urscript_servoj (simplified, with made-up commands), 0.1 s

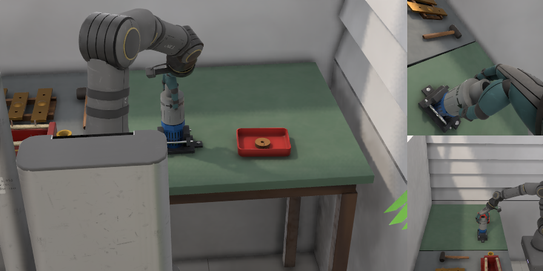R joints 9 5 -20 115 41 36 -65, 461 -134 137, -1 0 -100, 99 14 -1, 48, tips 11 8 105, 20 69 105, 5 69 105. Torso joints 474. Base. Camera -971 -88 935, 84 -7 -53, -9 -100 -1
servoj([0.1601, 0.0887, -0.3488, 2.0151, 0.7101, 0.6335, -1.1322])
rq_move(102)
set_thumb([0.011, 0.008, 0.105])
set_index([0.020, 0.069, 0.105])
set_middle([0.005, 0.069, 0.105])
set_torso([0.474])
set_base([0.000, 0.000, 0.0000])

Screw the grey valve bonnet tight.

servoj([0.0540, 0.0057, -0.3375, 2.1083, 0.2314, 0.4007, -0.3296])
rq_move(148)
set_thumb([0.015, 0.035, 0.100])
set_index([0.019, 0.055, 0.103])
set_middle([0.005, 0.055, 0.102])
set_base([0.000, 0.000, -0.0004])
